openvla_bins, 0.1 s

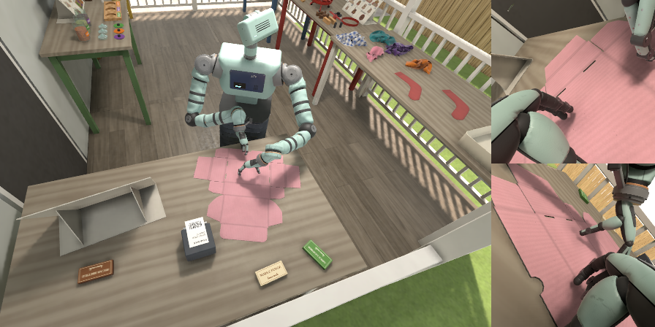R -11 -73 1348, -5 69 72, 29 70 -66, 42, tips 13 0 102, 13 73 100, 5 36 62. L 20 46 1248, -6 61 79, 100 -2 9, 81, tips 13 10 103, 18 -89 104, 3 -89 105. Base. Camera 1839, 7 -61 -79

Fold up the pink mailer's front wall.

128 128 129 128 128 128 95 128 129 127 128 127 127 128 128 128 128 131 132 128 128 128 255 128 128 128 128 128 128 128 128 128 128 128 128
